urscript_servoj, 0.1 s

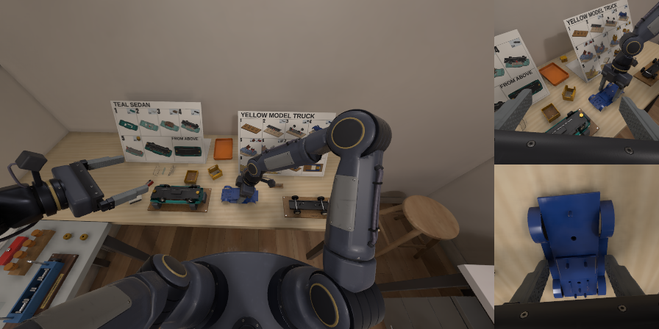R joints -14 51 13 105 -24 26 135, 423 43 820, 1 34 -94, -100 3 0, 69. L joints 51 -27 -7 123 50 82 60, 291 305 1144, 71 -55 -44, -66 -74 -13, 110. Torso joints 489. Base. Camera 48 3 1497, 63 2 -78, 3 -100 0
servoj([-0.2374, 0.8904, 0.2232, 1.8285, -0.4193, 0.4609, 2.3509]) # right
rq_move(94) # right
servoj([0.8985, -0.4717, -0.1234, 2.1439, 0.8732, 1.4303, 1.0488]) # left
rq_move(0) # left
set_torso([0.489])
set_base([0.000, 0.000, 0.0000])

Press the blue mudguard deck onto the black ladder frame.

servoj([-0.2389, 0.8982, 0.2183, 1.8276, -0.4215, 0.4526, 2.3504]) # right
rq_move(95) # right
servoj([0.8985, -0.4720, -0.1244, 2.1442, 0.8730, 1.4312, 1.0480]) # left
set_base([0.000, 0.000, -0.0001])
